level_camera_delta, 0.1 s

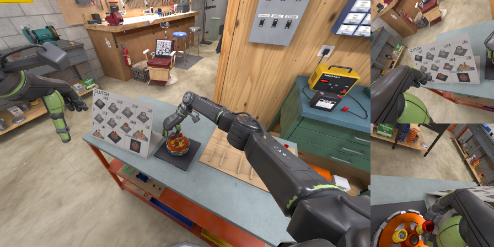R -65 541 488, 0 100 1, -94 0 -34, 18, tips 15 30 124, 24 63 126, 6 63 125, -10 40 66, -21 39 59. L -277 230 263, 1 100 0, 22 0 -97, 96, tips 15 12 123, 21 -106 124, 4 -106 125, -13 -107 122, -28 -104 102. Base. Camera 657, 0 67 74, 100 0 0

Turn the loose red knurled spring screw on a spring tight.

R502500501500508500495t500504500i499500500m500500500r500500500l500500500 L500500500
